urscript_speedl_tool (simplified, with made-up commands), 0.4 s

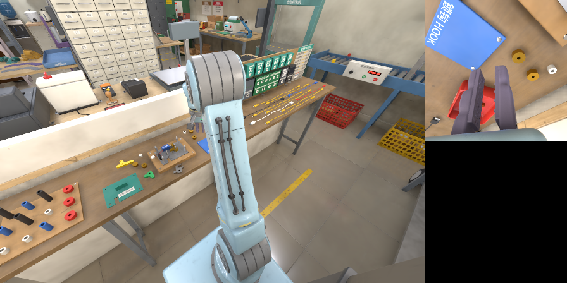R -64 454 581, 1 100 1, -100 1 2, 14. Base. Camera 541, 0 67 74, 100 0 0

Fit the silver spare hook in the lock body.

speedl(in_tool([0.214, 0.126, 0.015, 0.00, 0.00, -0.85]), a=5)
rq_move(205)
set_base([0.000, 0.000, 0.000])
